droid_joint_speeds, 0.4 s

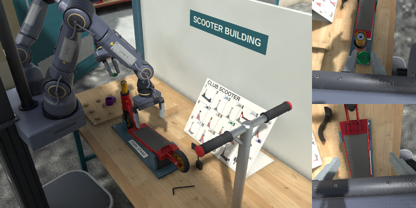R joints 38 14 -8 113 -29 38 -106, 289 -499 962, -2 -12 -99, -99 17 0, 110. L joints -18 43 28 104 -8 30 129, 361 -163 1044, -6 -58 -81, -99 11 0, 29. Torso joints 579. Base. Camera -387 -1318 1723, 55 63 -54, 73 -68 -5

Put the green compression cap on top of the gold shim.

[0.00, 0.00, 0.00, 0.01, -0.01, -0.01, 0.01, 0.00, -0.26, 0.33, -0.04, -0.43, -0.05, 0.13, 0.01, 0.78, 0.002, 0.000, 0.000, 0.000]
